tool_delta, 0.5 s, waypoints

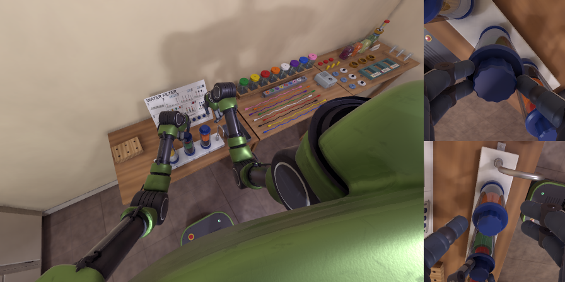R 2 693 560, 0 100 0, 70 1 -72, 54, tips 0 -36 146, 12 35 146, -12 35 147. L -148 763 482, 0 100 -1, 36 0 93, 42, tips 0 30 144, 12 -28 147, -12 -28 147. Base. Camera 1009, 0 87 50, 100 0 0

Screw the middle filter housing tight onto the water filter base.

R500500500500500500501t500500500i500500500m500500500 L500501499499501488495t500497500i500503499m500502499 B500500500
